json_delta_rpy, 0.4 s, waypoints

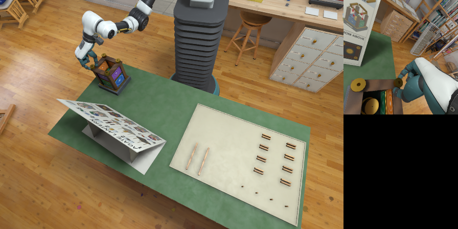R 568 -494 173, 1 0 -100, 72 -69 1, 16, tips 15 24 124, 16 64 126, 7 45 70, -10 41 62, -21 40 56. Base. Camera 1091 93 823, -45 -14 -88, -23 97 -4

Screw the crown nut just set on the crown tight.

{"arm": {"position": {"x": 0.2, "y": 0.1, "z": 0.1}, "grip": 0.07, "thumb": {"thumb_x": -16.4, "thumb_y": 6.6, "thumb_z": 0.0}, "index": {"index_x": 15.1, "index_y": -6.7, "index_z": 0.1}, "middle": {"middle_x": 0.0, "middle_y": -0.1, "middle_z": -0.9}, "ring": {"ring_x": -0.1, "ring_y": 0.0, "ring_z": -0.4}, "little": {"little_x": 0.0, "little_y": 0.1, "little_z": -0.4}}, "base": {"forward": 0.2, "left": 0.0, "turn_left": 0.0}}
